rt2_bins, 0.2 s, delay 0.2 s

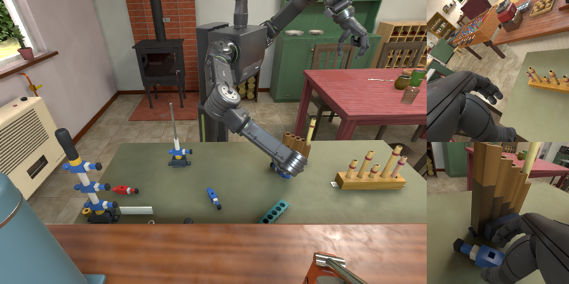R 450 -303 30, -44 17 -88, 36 93 0, 38, tips 12 14 105, 20 64 105, 6 65 105, -8 34 55, -18 33 50. L 527 -45 429, 0 0 -100, -100 0 0, 45, tips 13 -11 104, 20 -68 105, 5 -68 105, -8 -34 56, -18 -33 50. Base. Camera 624 -1003 643, -49 66 -58, 81 58 -3

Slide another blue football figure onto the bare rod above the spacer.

0 128 128 128 128 128 128 182 128 131 128 128 126 128 128 126 128 128 128 128 128 128 128 128 128 128 128 128 128 113 128 128 128 128 128 128 128 128 128 128 128 128 128 128 128 128 128 128
